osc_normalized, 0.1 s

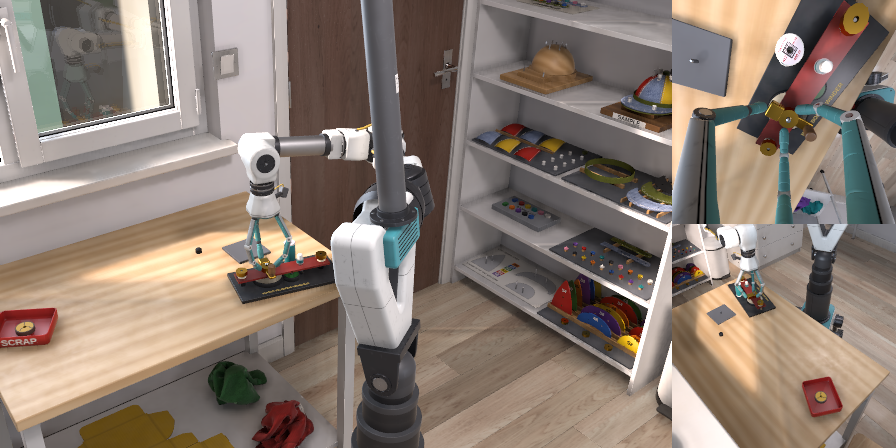R 442 -255 841, -1 1 -100, -75 67 1, 45, tips 0 -36 198, 23 13 199, -21 13 200. Base. Camera -378 1152 1854, 35 -80 -49, -91 -41 1

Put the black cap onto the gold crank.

[0.001, -0.002, 0.040, 0.002, 0.000, -0.007, 0.25, 0.000, 0.000, 0.000, 0.000, 0.000, 0.000, -0.007, 0.005, 0.000, 0.000, 0.000, 0.000]
